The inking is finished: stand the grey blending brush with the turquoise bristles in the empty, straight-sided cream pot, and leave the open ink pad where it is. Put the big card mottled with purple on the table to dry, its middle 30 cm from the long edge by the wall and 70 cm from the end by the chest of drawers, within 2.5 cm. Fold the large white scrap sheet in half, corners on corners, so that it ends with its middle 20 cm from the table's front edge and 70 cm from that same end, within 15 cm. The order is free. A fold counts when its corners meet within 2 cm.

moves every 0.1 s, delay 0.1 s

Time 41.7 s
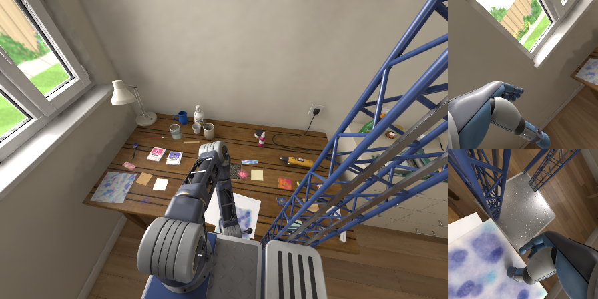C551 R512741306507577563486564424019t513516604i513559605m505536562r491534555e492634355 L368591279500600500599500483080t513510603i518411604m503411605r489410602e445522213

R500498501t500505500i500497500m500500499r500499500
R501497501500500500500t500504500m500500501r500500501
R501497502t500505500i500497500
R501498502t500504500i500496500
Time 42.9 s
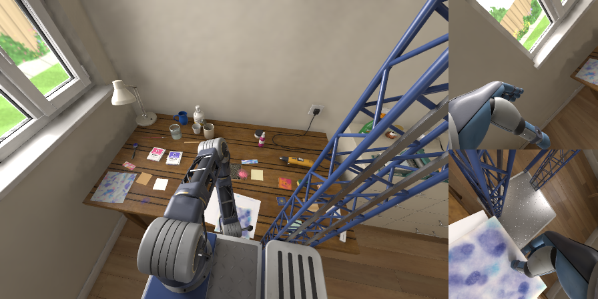C551 R512738309507576564486564425000t513530605i514548605m505536562r491534555e492630356 L368591279500600500599500483080t513510603i518411604m503411605r489410602e445522213

Rt500505500i500495500
Rt500506500i501495500
Rt500507499i501494498
Rt500509499i501493498
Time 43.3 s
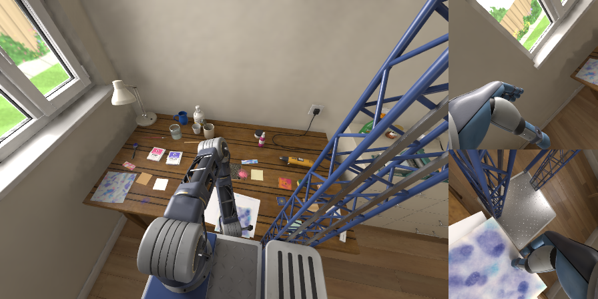C551 R512737309507576564486564425000t513533606i514546606m505536562r491534555e492630356 L368591279500600500599500483080t513510603i518411604m503411605r489410602e445522213

Rt500508498
R501499500t501511496i502488496m500500498r500500497
R501496501t501513496i502486495m500500497
R501490502500500499500
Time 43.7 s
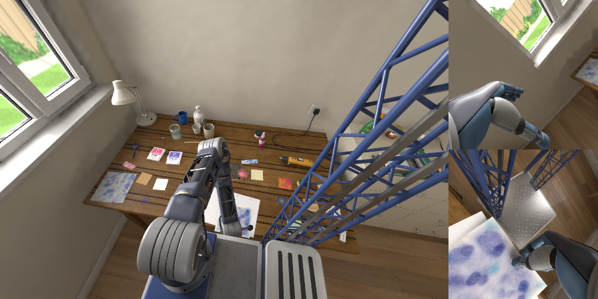C551 R512737309507576564486564425000t513534606i514545606m505536561r491534554e492630356 L368591279500600500599500483080t513510603i518411604m503411605r489410602e445522213

R501481504m500500497r500500498
R502473507499500499500r500500498
R503465511498500499500m500500497r500500498
R503460514498500498500r500500498
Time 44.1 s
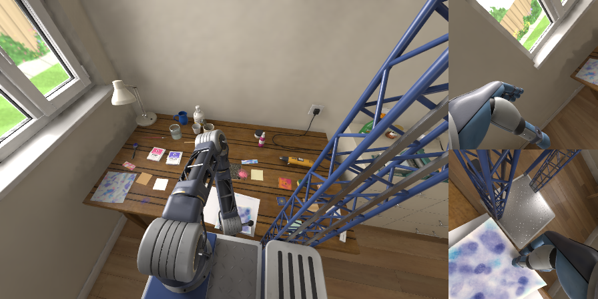C551 R513727312509577563487564424000t513534606i513546606m505537558r491534551e490622358 L368591279500600500599500483080t513510603i518411604m503411605r489410602e445522213

R503458519498500499500m500500497r500501498e493441500
R504460523e498437495
R504466527503500500500m500501498r500501499
R504474531508500499500r500501499
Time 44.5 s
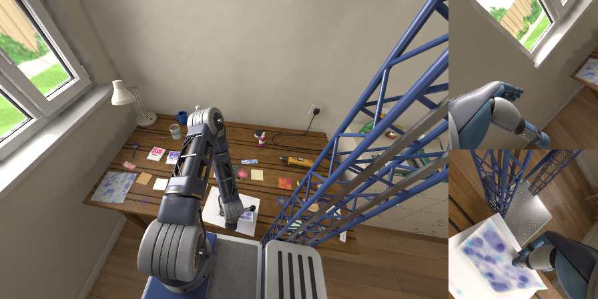C551 R514708323510577563488564424000t513534606i513546606m505537554r491535549e487591357 L368591279500600500599500483080t513510603i518411604m503411605r489410602e445522213

R504483534513500498500
R503489535516500497500
R502492538516500497500
R501494541514500498500
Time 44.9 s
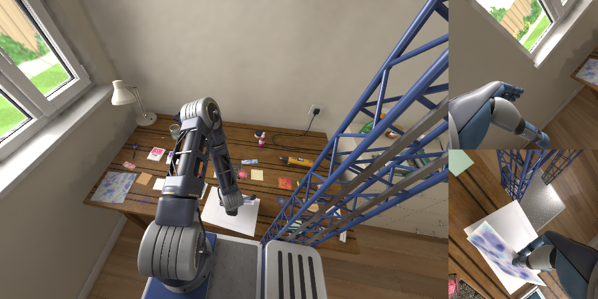C551 R515702337512564576491577437000t512535606i513546606m505538554r491536548e484586356 L368591279500600500599500483080t513510603i518411604m503411605r489410602e445522213

R501495544510500499500
R500496547507500499500e492486497
R499497551504500500500
R499498553502500500500
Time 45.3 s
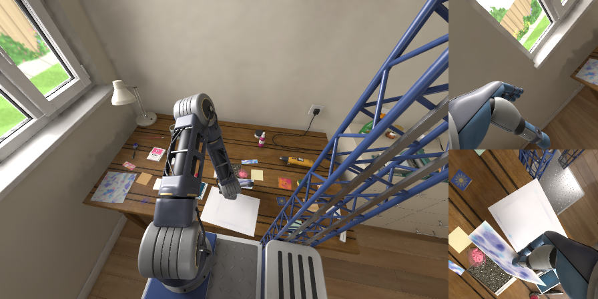C551 R515700357513553584492585448000t512535606i513546606m505538554r491536548e480582355 L368591279500600500599500483080t513510603i518411604m503411605r489410602e445522213

R498497553
R498497553501500500500
R498498553
R499498552501500500500
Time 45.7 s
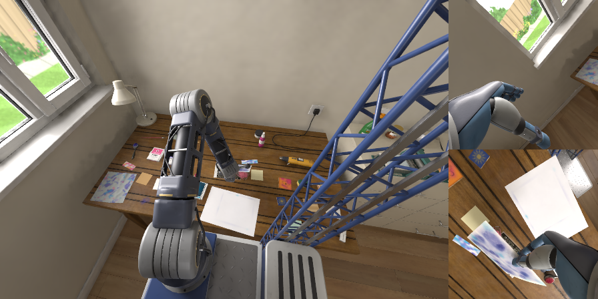C551 R514700384513551585492586449000t512535606i513546606m505538554r491536548e479577354 L368591279500600500599500483080t513510603i518411604m503411605r489410602e445522213

R500500552
R501504551501500500500e523510501
R502510549e531517501
R504516547
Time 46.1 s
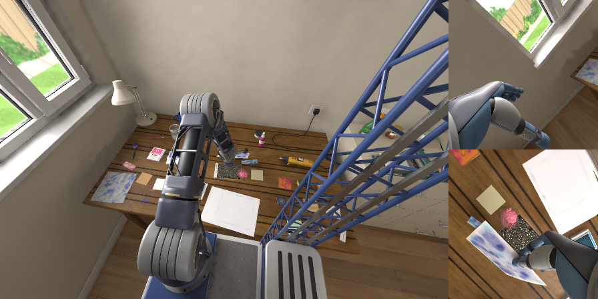C551 R514702407513550585492586450000t512535606i513546606m505538554r491536548e489582354 L368591279500600500599500483080t513510603i518411604m503411605r489410602e445522213

R505522544
R505526539
R505529531
R503531523
